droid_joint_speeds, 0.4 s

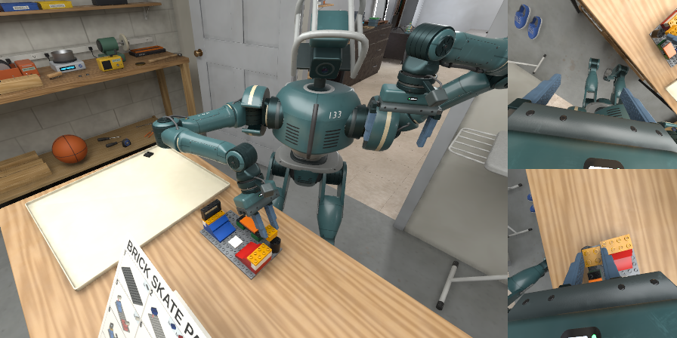R joints 91 45 -84 116 -94 67 14, 455 -73 93, 26 41 -87, 84 -54 0, 31. L joints -18 135 63 110 -37 101 -122, 296 192 320, 0 0 -100, 0 -100 0, 110. Torso joints 265. Base. Camera 891 1 626, -77 -20 -60, -25 97 0

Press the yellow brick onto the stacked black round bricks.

[-0.07, -0.08, -0.03, -0.01, -0.06, -0.06, -0.03, 1.00, 0.00, 0.00, 0.00, 0.00, 0.00, 0.00, 0.00, 0.00, 0.000, 0.000, 0.000, 0.000]
